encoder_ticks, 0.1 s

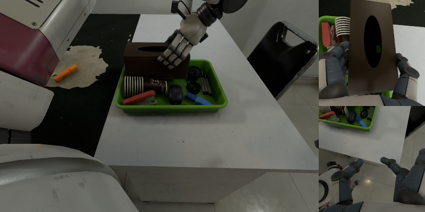R joints 156 52 81 128 -77 -51 105, 586 -58 189, 29 58 -76, 90 -44 0, 41, tips 0 -30 144, 23 103 129, 0 29 146, -23 103 129. L joints 157 29 44 73 108 110 71, 671 390 126, -40 53 -75, 75 66 7, 106, tips 0 66 145, 23 -58 147, 0 -57 147, -23 -57 146. Torso joints 19. Camera 312 57 383, 46 48 -75, 72 -69 0
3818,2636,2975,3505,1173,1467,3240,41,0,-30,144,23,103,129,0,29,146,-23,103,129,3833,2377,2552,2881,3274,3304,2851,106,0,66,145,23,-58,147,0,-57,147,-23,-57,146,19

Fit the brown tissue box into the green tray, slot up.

3818,2637,2975,3506,1173,1467,3241,42,0,-30,144,23,103,129,0,29,146,-23,103,129,3813,2377,2549,2886,3270,3285,2863,92,0,40,149,23,-41,148,0,-39,147,-23,-38,147,19
